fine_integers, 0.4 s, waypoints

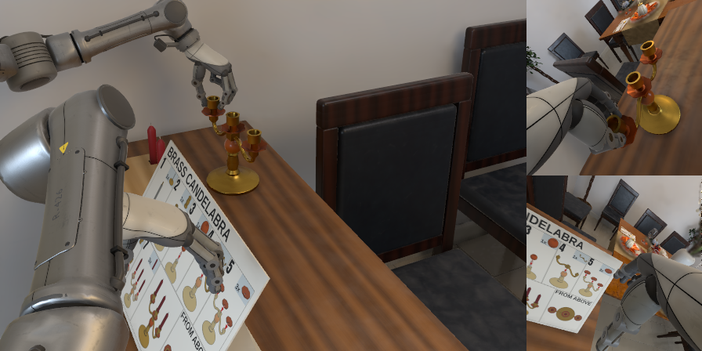R 512 -136 289, 1 0 -100, 100 0 1, 104, tips 9 -10 133, 25 112 135, 7 113 135, -11 113 131. L 712 608 176, 0 0 -100, -91 42 0, 25, tips 15 -29 135, 25 -70 135, 7 -70 135, -11 -47 60. Base. Camera 481 -720 806, 22 82 -53, 97 -25 2
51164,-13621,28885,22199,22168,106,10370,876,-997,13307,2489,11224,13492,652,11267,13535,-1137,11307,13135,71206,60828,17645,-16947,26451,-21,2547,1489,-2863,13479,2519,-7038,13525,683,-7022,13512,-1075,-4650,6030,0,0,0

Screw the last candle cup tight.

51152,-13628,28890,22196,22170,110,10370,877,-993,13308,2491,11221,13493,655,11266,13535,-1140,11305,13136,71160,60768,17624,-21166,23254,-25,2840,1473,-2766,13388,2510,-7321,13538,681,-7269,13533,-1077,-4604,6142,3,1,0
